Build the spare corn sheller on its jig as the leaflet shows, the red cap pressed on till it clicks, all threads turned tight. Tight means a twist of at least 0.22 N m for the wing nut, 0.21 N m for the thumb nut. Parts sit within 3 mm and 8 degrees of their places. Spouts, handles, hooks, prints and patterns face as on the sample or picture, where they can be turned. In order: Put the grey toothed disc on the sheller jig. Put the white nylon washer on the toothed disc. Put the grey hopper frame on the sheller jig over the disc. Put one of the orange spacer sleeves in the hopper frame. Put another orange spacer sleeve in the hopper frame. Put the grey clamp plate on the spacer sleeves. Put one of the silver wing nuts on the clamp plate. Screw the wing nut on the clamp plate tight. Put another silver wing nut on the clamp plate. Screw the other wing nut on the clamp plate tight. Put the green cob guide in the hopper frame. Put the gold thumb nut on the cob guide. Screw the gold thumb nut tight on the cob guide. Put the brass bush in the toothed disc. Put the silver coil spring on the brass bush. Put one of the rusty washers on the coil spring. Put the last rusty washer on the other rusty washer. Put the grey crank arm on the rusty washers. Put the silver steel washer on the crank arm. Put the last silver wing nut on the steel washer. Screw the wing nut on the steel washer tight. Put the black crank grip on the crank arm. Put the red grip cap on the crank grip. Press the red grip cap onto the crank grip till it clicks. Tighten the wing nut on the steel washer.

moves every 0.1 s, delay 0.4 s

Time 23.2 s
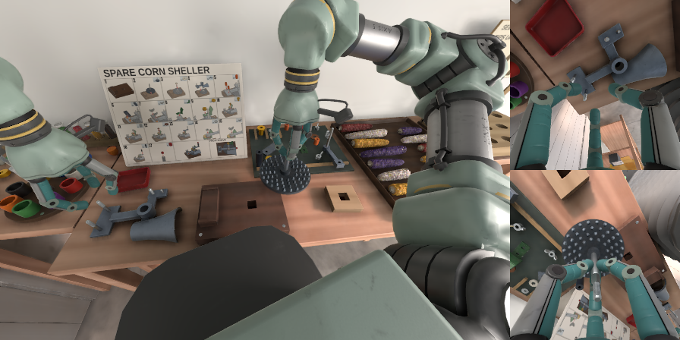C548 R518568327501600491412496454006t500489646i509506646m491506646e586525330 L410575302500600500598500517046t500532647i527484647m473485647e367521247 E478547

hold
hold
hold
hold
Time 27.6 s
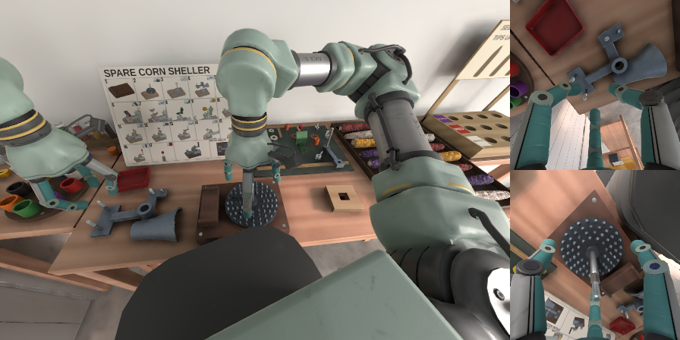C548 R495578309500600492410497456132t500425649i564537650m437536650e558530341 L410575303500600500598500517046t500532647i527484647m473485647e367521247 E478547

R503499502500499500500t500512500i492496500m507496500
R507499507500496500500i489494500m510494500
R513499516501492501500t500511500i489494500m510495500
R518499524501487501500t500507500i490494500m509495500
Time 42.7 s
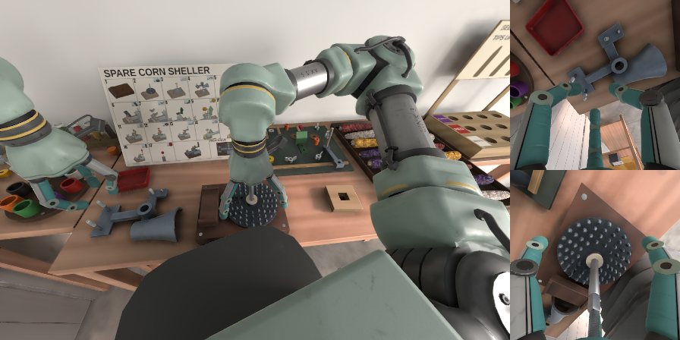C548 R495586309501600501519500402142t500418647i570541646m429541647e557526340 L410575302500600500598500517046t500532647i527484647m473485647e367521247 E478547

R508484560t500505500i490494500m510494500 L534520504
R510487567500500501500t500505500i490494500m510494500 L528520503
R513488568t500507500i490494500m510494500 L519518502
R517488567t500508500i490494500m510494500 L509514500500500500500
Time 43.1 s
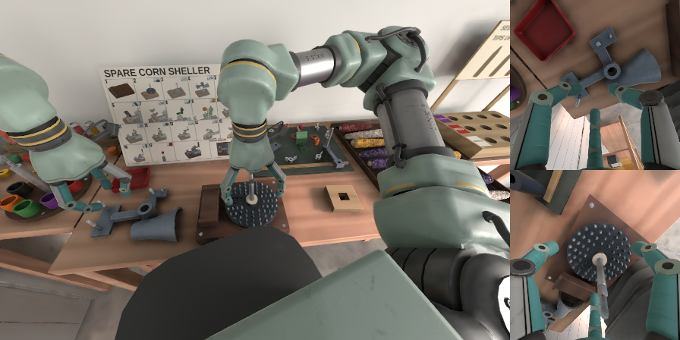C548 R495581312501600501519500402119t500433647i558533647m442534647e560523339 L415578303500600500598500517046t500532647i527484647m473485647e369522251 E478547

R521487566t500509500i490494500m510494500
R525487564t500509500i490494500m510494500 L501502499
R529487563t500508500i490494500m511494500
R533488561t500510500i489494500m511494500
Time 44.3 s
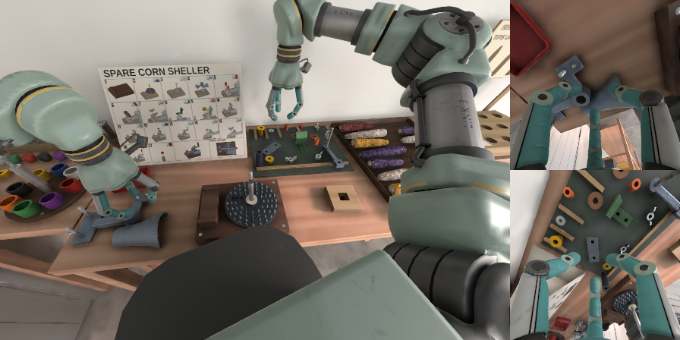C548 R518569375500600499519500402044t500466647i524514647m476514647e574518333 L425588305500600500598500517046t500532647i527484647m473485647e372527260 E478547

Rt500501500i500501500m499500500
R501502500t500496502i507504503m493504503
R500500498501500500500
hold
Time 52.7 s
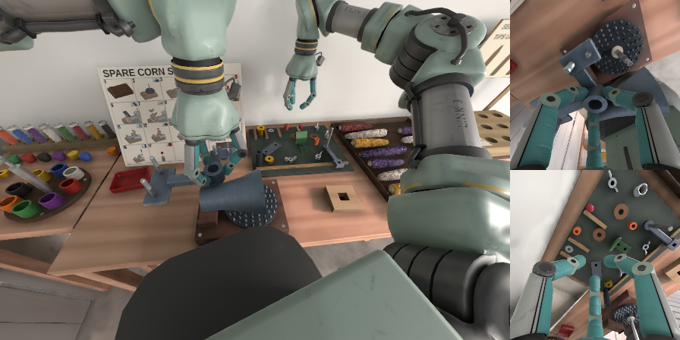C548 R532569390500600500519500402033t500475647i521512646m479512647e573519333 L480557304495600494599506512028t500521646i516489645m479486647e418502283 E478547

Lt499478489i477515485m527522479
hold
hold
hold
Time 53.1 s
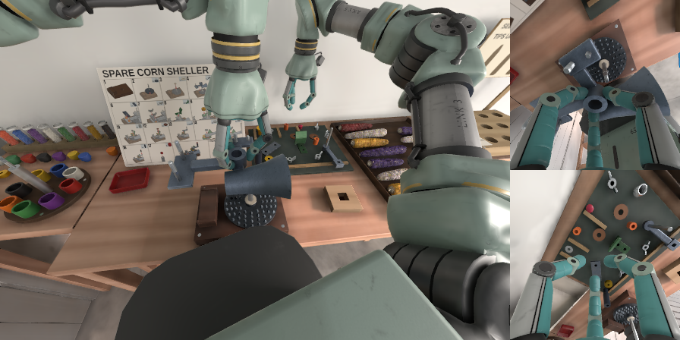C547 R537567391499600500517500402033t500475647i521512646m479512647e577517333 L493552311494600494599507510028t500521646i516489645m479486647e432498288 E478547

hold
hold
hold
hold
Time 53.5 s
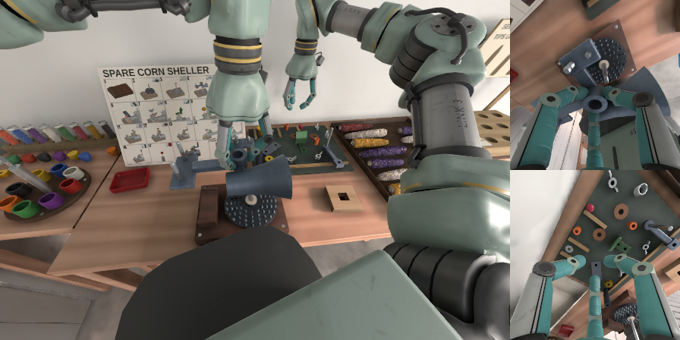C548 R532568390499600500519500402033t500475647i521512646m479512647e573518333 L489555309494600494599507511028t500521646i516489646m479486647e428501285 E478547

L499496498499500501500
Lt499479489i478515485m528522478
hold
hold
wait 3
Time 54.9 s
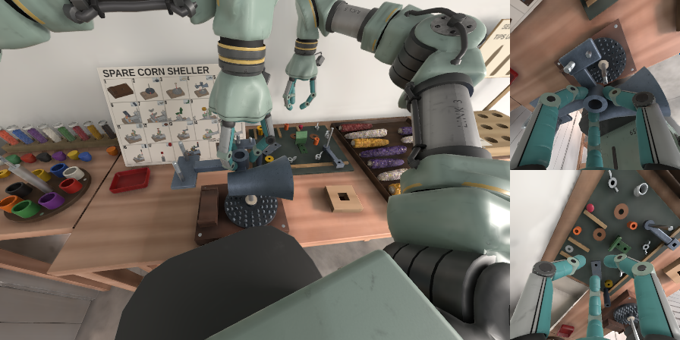C548 R532568390500600500519500402033t500475647i521512646m479512647e573518333 L491555309493600494599508511028t500522646i517490646m479486647e431501286 E478547

L499531498e497527514
L500533498e498528514
L500533498t499478490i479514487e500525512
L500530497t499479490e499520509
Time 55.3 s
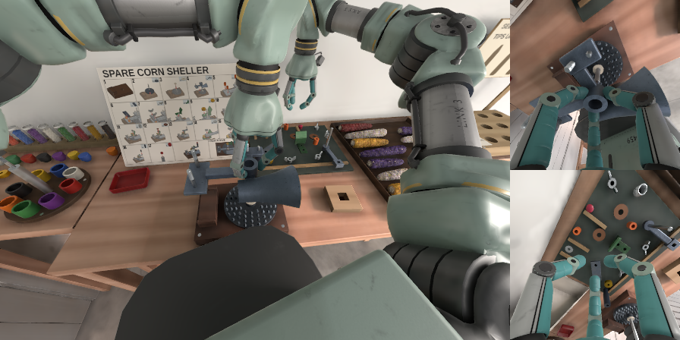C548 R531568390499600500519500402033t500475647i521512646m479512647e573519333 L494562309491599493599509510028t500522646i517490646m480486646e433504289 E478547

L500525498t499478489m528522477
L499515498t499478489i479513487
Lt499478489
Lt499478490
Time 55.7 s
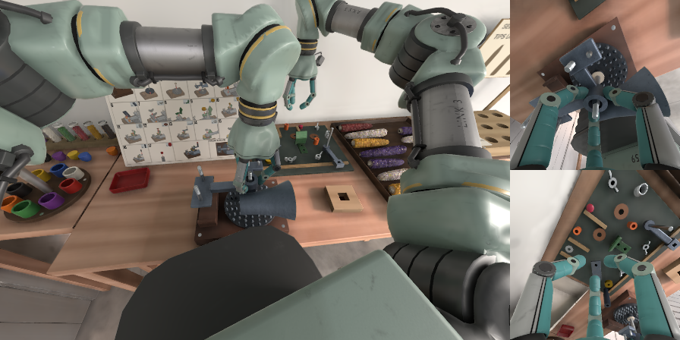C548 R532568390500600500519500402033t500475647i521512646m479512647e573518333 L494574309491599493599509510028t500522646i517490646m480486646e432514294 E478547

Lt499478489
Lt499478489m527522478
Lt499478489
Lt499478489
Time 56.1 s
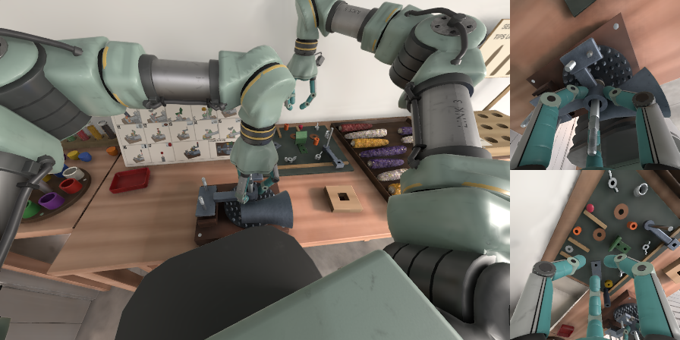C548 R532569390500600500519500402033t500475647i521512646m479512647e573519333 L494582309491599493599509510028t500522646i517490646m480486646e432519296 E478547

Lt499478489
L500496498t499478489m528522477
Lt499478489
Lt499478489
Lt499478489
Lt499478489
Lt499478489
Lt499478490i480512488m527523477
Lt499478490
Lt499478490
Lt499478489
Lt499478489
Lt499478489
L499496499500500501500t499478489
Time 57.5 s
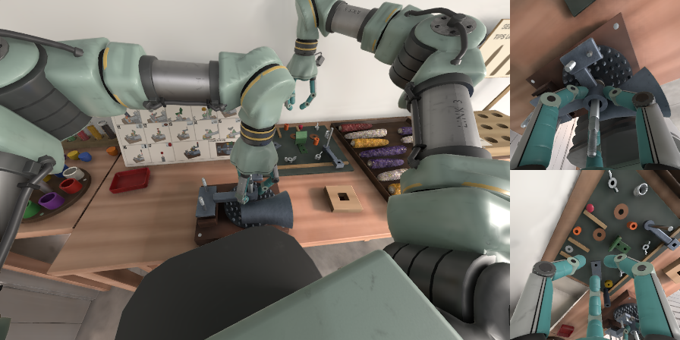C548 R532569390500600500519500402033t500475647i521512646m479512647e573519333 L494583309491599493599509510028t500522646i517490646m480486646e432519296 E478547

L499499499501500501500t499478489
L500502499502499501500t498478489
L500504498502499501500t498478490
L500504498t498478490
L499502498t498479490i481512489
Lt498478490
Lt498478489
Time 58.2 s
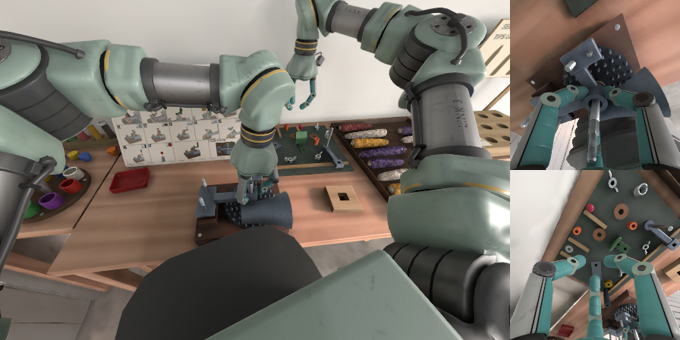C548 R532569390500600500519500402033t500475647i521512646m479512647e573519333 L494584309491599494599510511028t500522646i517490646m480486646e432519296 E478547

Lt498478489m528523476
Lt498478490
Lt498479490m527523477
L500499498500500500500t499489496i490506495m515513491
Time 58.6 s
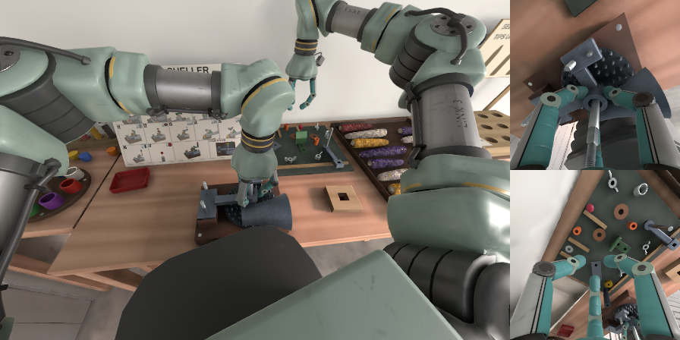C548 R532569390500600500519500402033t500475647i521512646m479512647e573519333 L494586309491599495599510512028t500522646i517490646m480486646e432520296 E478547

Lt500500499i499500500m501500500
Lt500502500i501499500m499499500
Lt500503500i502499500m498499500
Lt500503500i503499499m497498499
Lt500506500i507496500m495498500
L499499499m496499500
Lt500503500m498501500
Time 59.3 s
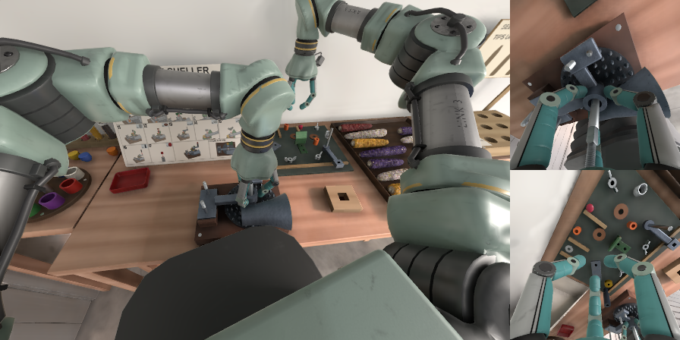C548 R532569390500600500519500402033t500475647i521512646m479512647e573519333 L494586309491600495599509512032t500524646i519489647m479485647e432521296 E478547

hold
hold
hold
hold
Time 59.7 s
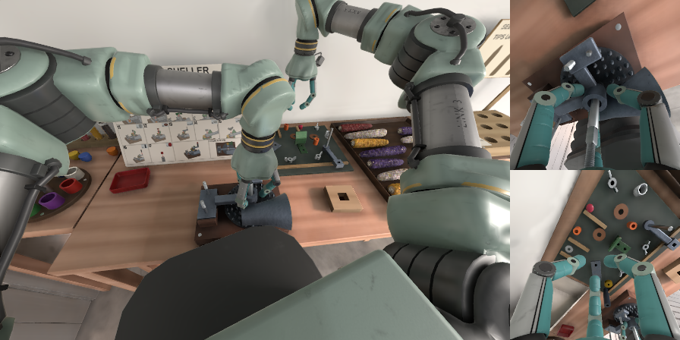C548 R532569390499600500519500402033t500475647i521512646m479512647e573519333 L494586309491599495599510512043t500530646i525486647m475483646e432520296 E478547

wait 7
L500498499
hold
hold
hold
hold
hold
hold
R507500495 L499488499
R516502491 L499476499
R529504486 L500458499
R538506483 L500447498
R543510481 L496440497
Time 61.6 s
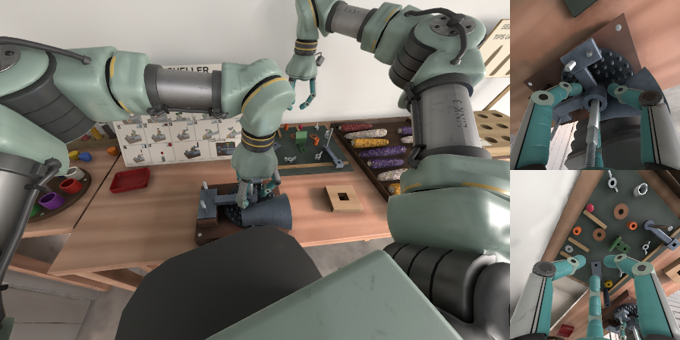C548 R532569390500600500519500402033t500475647i521512646m479512647e573519333 L494586309491599495599510512045t500530646i527485647m474484646e432520296 E478547

R544515480 L489442496
R538523482 L472458493501500499500
R530530486 L454477489
R519535490 L439494486501500498500
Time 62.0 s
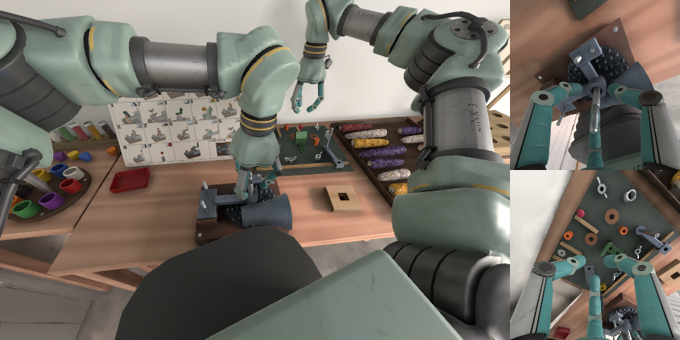C548 R539570387499600500519500402033t500475647i521512646m479512647e581520330 L494575309491599495599510512045t500530646i527485647m474484646e433513293 E478547

R510536494500500499500 L432501484
R505532496 L430504484501500498500e433511476
R502525498 L430505483
R501514498 L430505483501500498500
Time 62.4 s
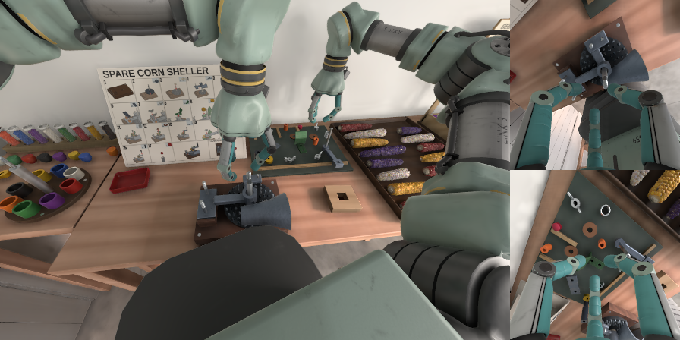C547 R558575382499600500517500402033t500475647i521512646m479512647e599523325 L491558310491600496599509510045t500530646i527485647m474484646e430501289 E478547

L430505483
R499500498 L430504483501500498500
L430504483
L430504483501500499500
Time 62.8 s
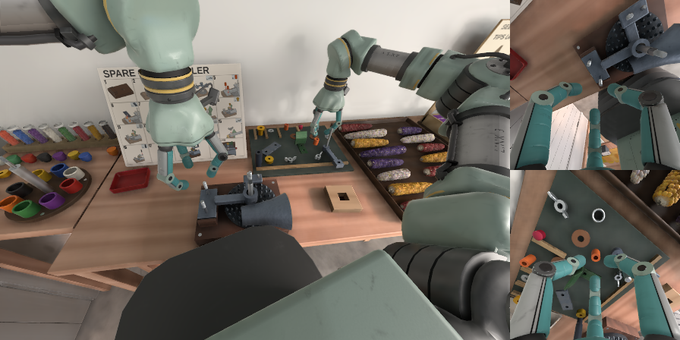C548 R556589380500600500519500402033t500475647i521512646m479512647e599531324 L465561303494600497599506512045t500530646i527485647m474484646e403505278 E478547

L430505483501500499500
L430505483501500498500
L431505484
L434504484
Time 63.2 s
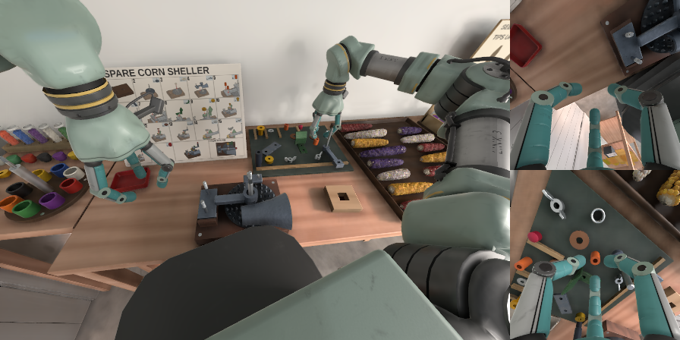C548 R556591380500600500519500402033t500475647i521512646m479512647e599532324 L444562298496600498599504512045t500530646i527485647m474484646e383509264 E478547

L441505486501500499500
L457508489
L474511493
L489510496
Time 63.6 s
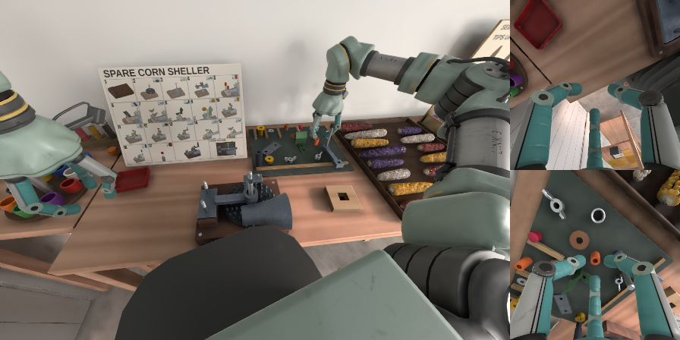C548 R556591380500600500519500402033t500475647i521512646m479512647e599532324 L421564293498600500599502512045t500530646i527485647m474484646e369514245 E478547

hold
hold
hold
hold
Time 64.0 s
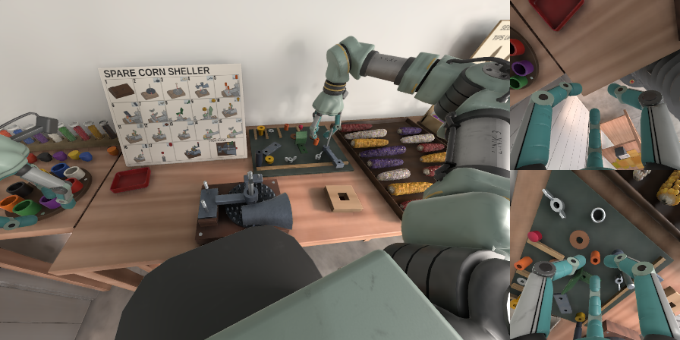C548 R556591381500600500519500402033t500475647i521512646m479512647e599532324 L402567289500600500599500512045t500530646i527485647m474484646e362519232 E478547

hold
hold
hold
hold
R500501499500494500500
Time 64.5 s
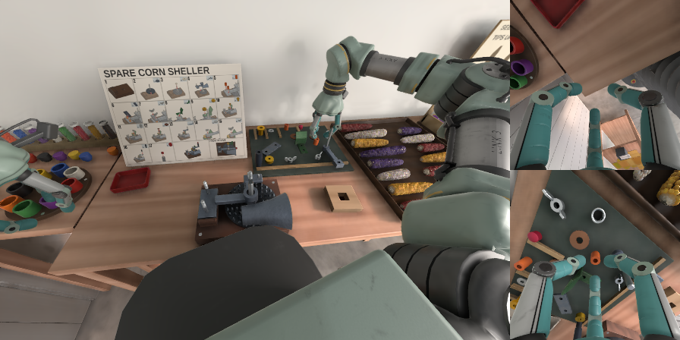C548 R556591381500600500519500402033t500475647i521512646m479512647e599532324 L401569289500600500599500512045t500530646i527485647m474484646e362520231 E478547

R500504499500489500500
R500509498499487500500
R500513498499491500500
R500516498500495500500
R500516499
R500511499
hold
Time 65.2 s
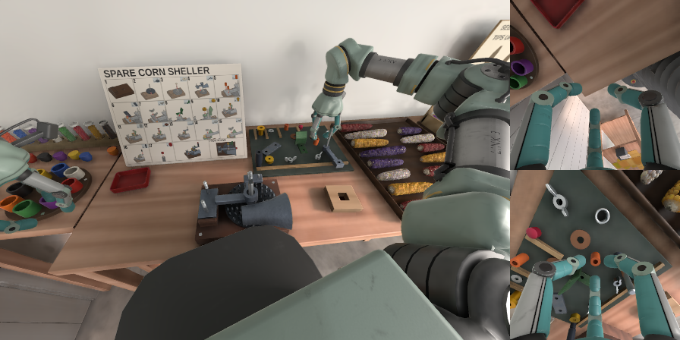C548 R556592381500600500528500404033t500475647i521512646m479512647e599533325 L401569289500600500599500512045t500530646i527485647m474484646e362520231 E478547

hold
hold
Rt500504500i497498500m504498500
Rt500505500i496498500
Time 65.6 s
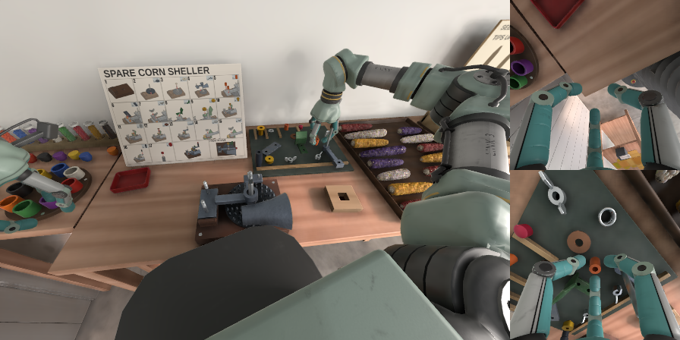C548 R556597380500600499532499405033t500475647i521512646m479512647e600535325 L401569289500600500599500512045t500530646i527485647m474484646e362520231 E478547

Rt500505500i496498500m504498500
Rt500505500i496498500m504497500
Rt500505500i496498500m504497500
Rt500505500i496498500m505497500
Rt500505500i496497500m505498500
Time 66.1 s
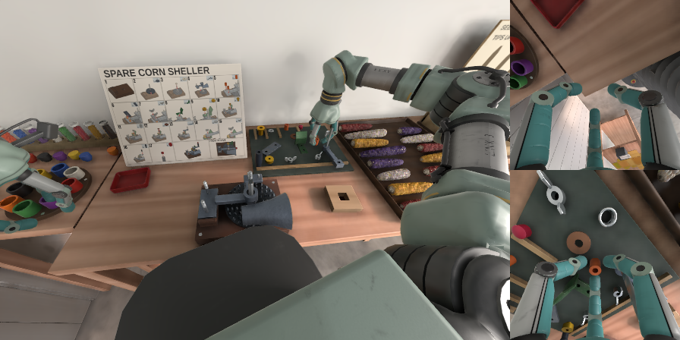C548 R556598380500600500532500405027t500479647i519511646m482511647e600536325 L401569289500600500599500512045t500530646i527485647m474484646e362520231 E478547

Rt500505500i496497500m505498500
Rt500503499i496498498m504498498
Rt500506496i491495494m509494494
Rt500510494i486492491m514491491
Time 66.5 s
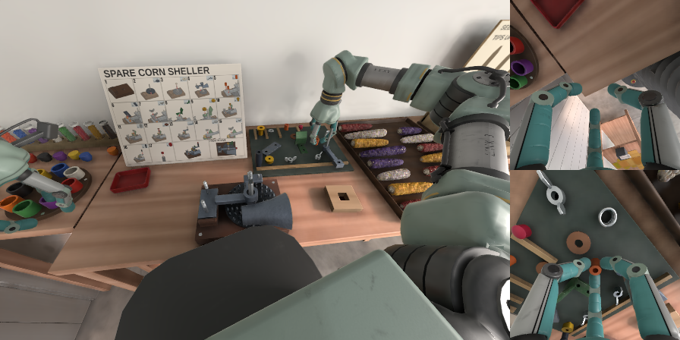C548 R556598380500600500532500405017t500485647i515509647m486508647e600536325 L401569289500600500599500512045t500530646i527485647m474484646e362520231 E478547

Rm513492492
hold
hold
Rm512494493
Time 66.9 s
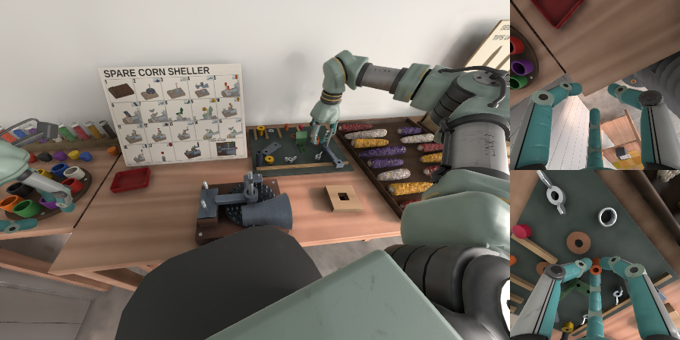C548 R556598380500600500532500405014t500486647i514508647m488507647e600536325 L401569289500600500599500512045t500530646i527485647m474484646e362520231 E478547

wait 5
R500488499
R499477499
R496463497
R491455494
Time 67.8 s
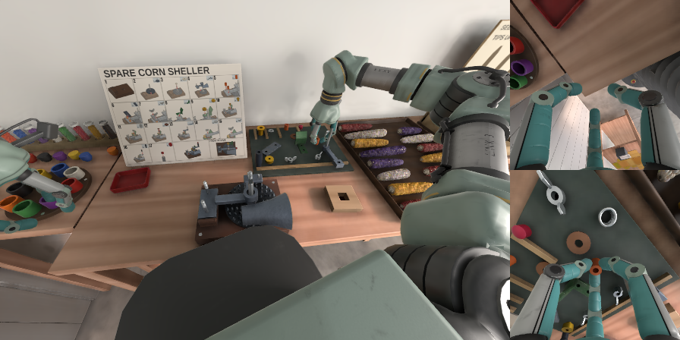C548 R556598380500600500532500405012t500487646i513507646m488506646e600536325 L401569289500600500599500512045t500530646i527485647m474484646e362520231 E478547

R482455489
R473459485
R461469478
R451478474
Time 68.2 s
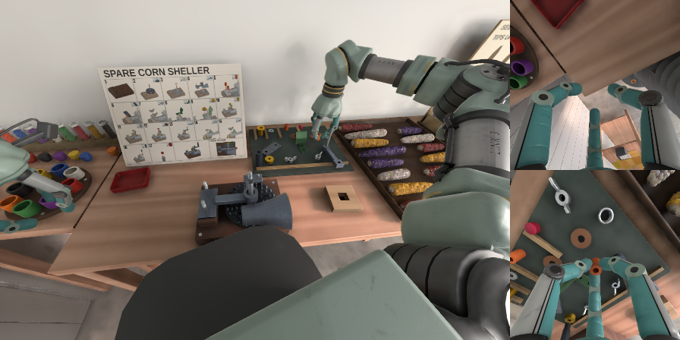C548 R556593380500600500532500405012t500487646i513507646m488506646e599533324 L401569289500600500599500512045t500530646i527485647m474484646e362520231 E478547

R444486469e476487511
R441490467e473488512
R440492464
R441492462 L500499499
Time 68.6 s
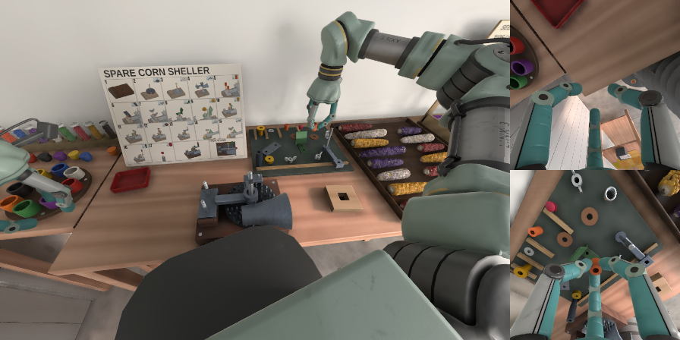C548 R546578375500600500532500405012t500487646i513507646m488506646e596526325 L401569289500600500599500512045t500530646i527485647m474484646e362520231 E478547

R443492460
R445492459
R446492456500501501500
R448493454
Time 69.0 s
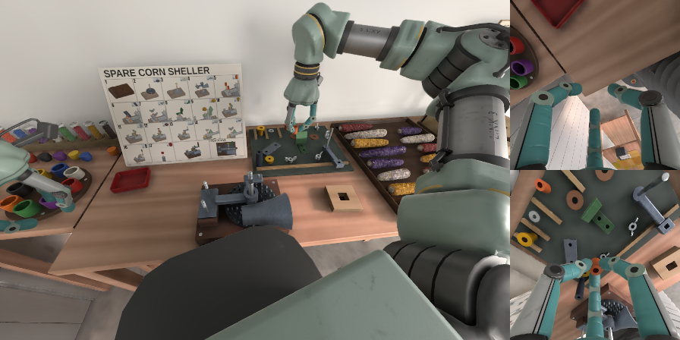C548 R527575364501600500532500405012t500487646i513507646m488506646e588522328 L401569289500600500599500512045t500530646i527485647m474484646e362520231 E478547

R449492452
R451492451
R452492450
R454493448
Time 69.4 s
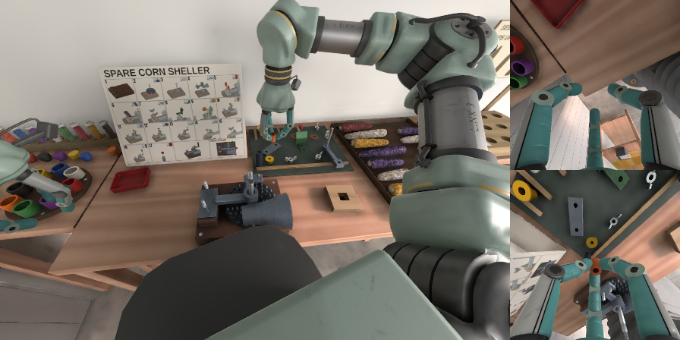C548 R508573351500600500532500405012t500487646i513507646m488506646e577519332 L401569289500600500599500512045t500530646i527485647m474484646e362520231 E478547

R456492446
R458492444
R460492443
R462493443
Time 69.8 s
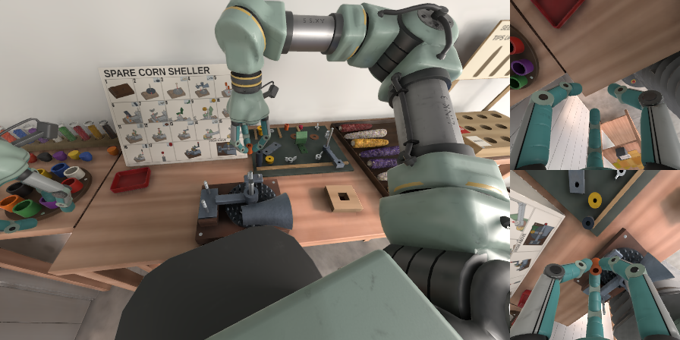C548 R491571334500600500531500405012t500487646i513507646m488506646e563517335 L401569289500600500599500512045t500530646i527485647m474484646e362520231 E478547

R465493446
R469495451
R478501465
R487507478
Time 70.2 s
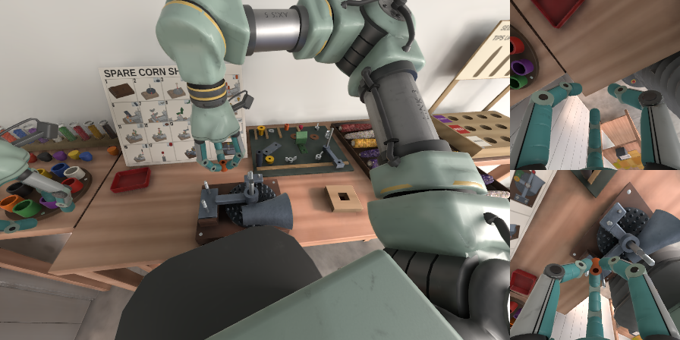C548 R478569318500600500531500405012t500487646i513507646m488506646e546514336 L401569289500600500599500512045t500530646i527485647m474484646e362520231 E478547

R496508491
R500505497
hold
R501499499
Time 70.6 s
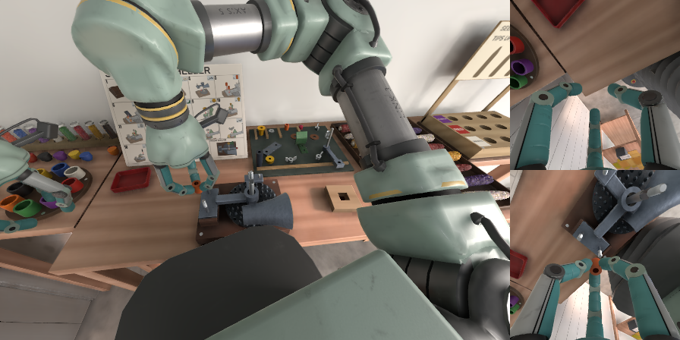C548 R467568301500600500531500405012t500487646i513507646m488506646e530512333 L401569289500600500599500512045t500530646i527485647m474484646e362520231 E478547

Rt501510495m512495494
hold
hold
hold
hold
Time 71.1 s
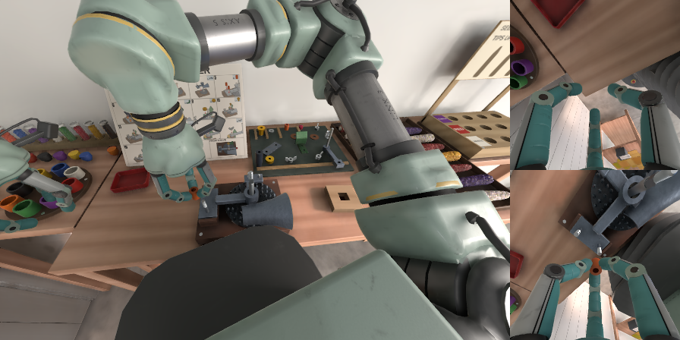C548 R466570299500600500531500405012t500487646i513507646m488506646e527513333 L401569289500600500599500512045t500530646i527485647m474484646e362520231 E478547

hold
R503499500
hold
hold
R502499500
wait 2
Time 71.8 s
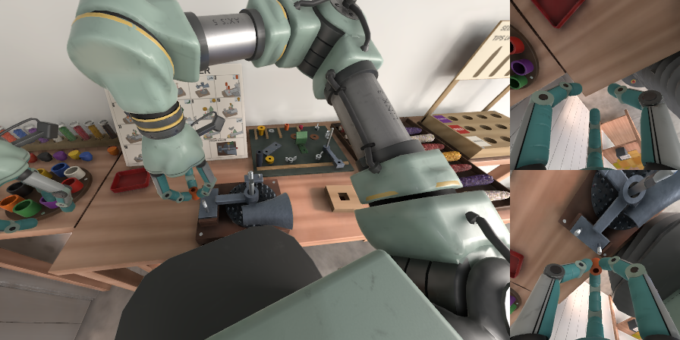C548 R466569299500600500531500405012t500487646i513507646m489507646e527513334 L401569289500600500599500512045t500530646i527485647m474484646e362520231 E478547

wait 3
R505503499
R509507499501500500500
R510510500
R508510500
R504510500
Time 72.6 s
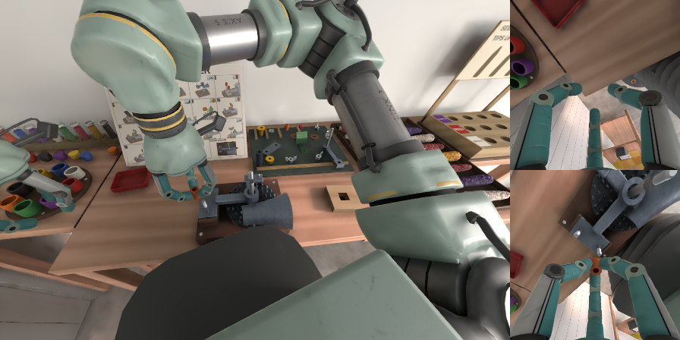C548 R466570300500600500531500405012t500487646i513507646m489507646e527513334 L401569289500600500599500512045t500530646i527485647m474484646e362520231 E478547

R502509499
R501506499
hold
hold
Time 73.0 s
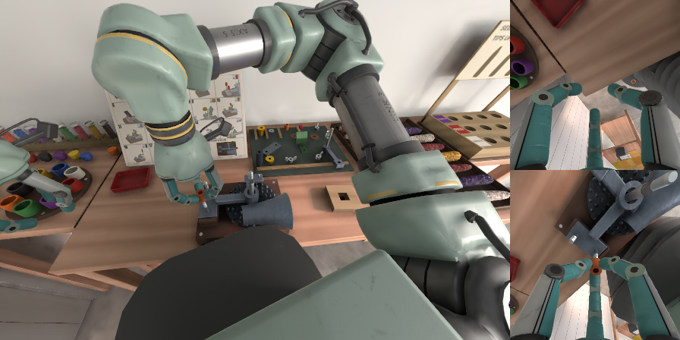C548 R469572300500600501531501405012t500487646i513507646m489507646e529515335 L401569289500600500599500512045t500530646i527485647m474484646e362520231 E478547

hold
R501506500t501510495i486493492m512494493
R501512500
R501520500
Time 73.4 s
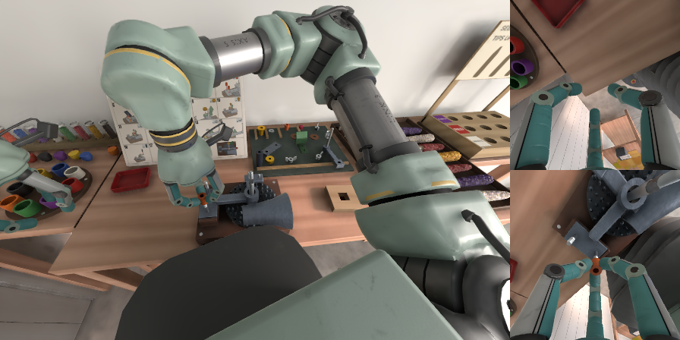C548 R469575300500600501531501405012t500487646i513507646m489507646e529517335 L401569289500600500599500512045t500530646i527485647m474484646e362520231 E478547

R502522499
R502521499
R502517499
R501511499
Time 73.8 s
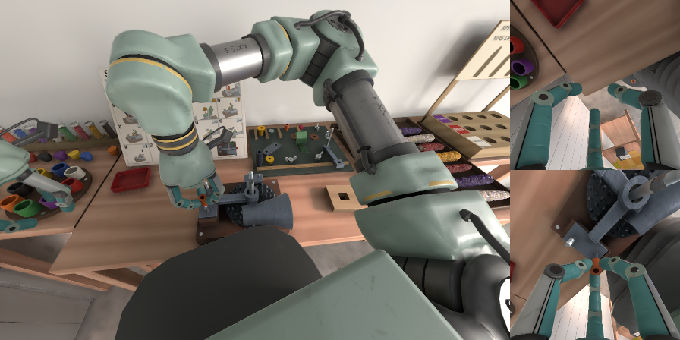C548 R469578300500600501531501405012t500487646i513508646m488506646e528518336 L401569289500600500599500512045t500530646i527485647m474484646e362520231 E478547

hold
hold
hold
hold
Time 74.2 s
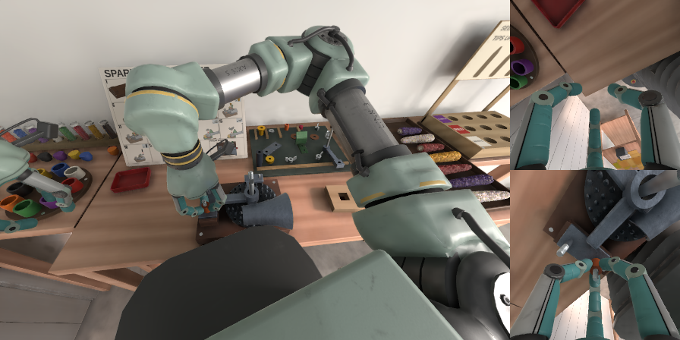C548 R469584300500600501531501405012t500487646i513508646m488506646e527523337 L401569289500600500599500512045t500530646i527485647m474484646e362520231 E478547

Rt501505498i493496497m506497497
Rt500501500i499500500m501500500
Rt500498500i501501500m499501500
Rt500497500i502501500m498501500
Rt500496499i503502499m497502499
Rt500494500i505503500m494503500
Rt500495500i504502500m495503500
Rt500496500
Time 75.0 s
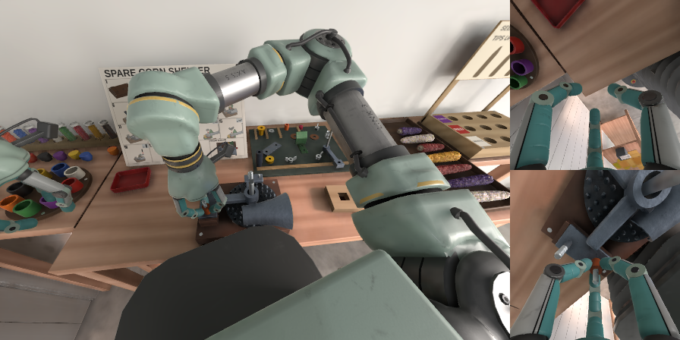C548 R469586300500600501531501405014t500486647i514508647m487507647e527524338 L401569289500600500599500512045t500530646i527485647m474484646e362520231 E478547

Rt500498500
hold
hold
hold
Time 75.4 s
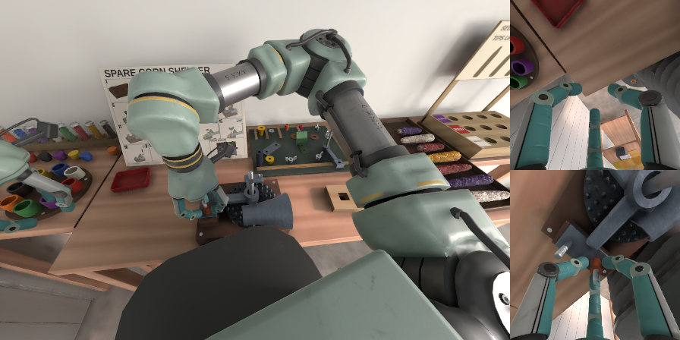C548 R469586300500600501531501405024t500481646i518511646m483509646e527524338 L401569289500600500599500512045t500530646i527485647m474484646e362520231 E478547

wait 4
R502488500t500498500i502501500m498502500
R502477500
R504464503500501501500
R506459507
R511461516501503500500
R516468525501504500500
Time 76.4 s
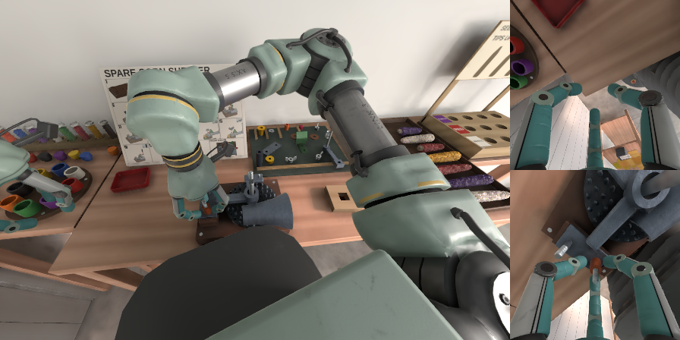C548 R469584300500600501531501405031t500477646i520512646m480512646e527523338 L401569289500600500599500512045t500530646i527485647m474484646e362520231 E478547

R524482537501506500500
R529494546501506501500
R533503554501507501500
R535508557501508501500
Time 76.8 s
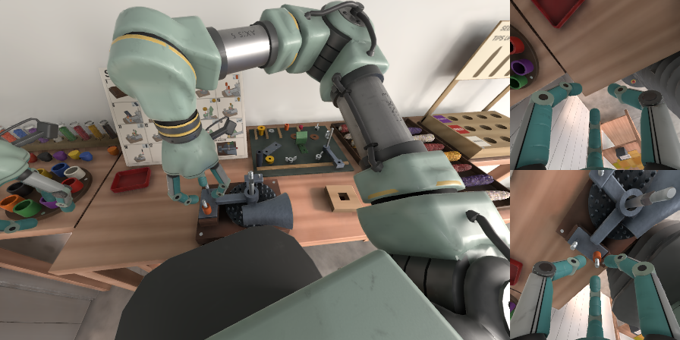C548 R471572303500600501529501404033t500476646i521512646m479513646e532516336 L401569289500600500599500512045t500530646i527485647m474484646e362520231 E478547

R536511558501509501500
R537512558501509501500
R537512558502508501500
R537511559502508501500
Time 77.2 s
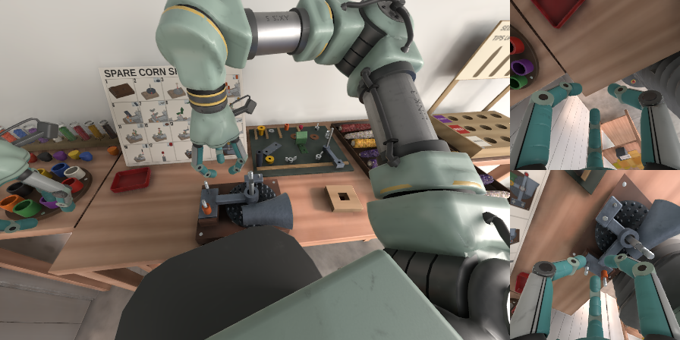C548 R480570319499600502522502403033t500476646i521512646m479513646e546514336 L401569289500600500599500512045t500530646i527485647m474484646e362520231 E478547

R536511559502508501500
R536511558501509501500
R536511558502509500500
R536511558502509500500
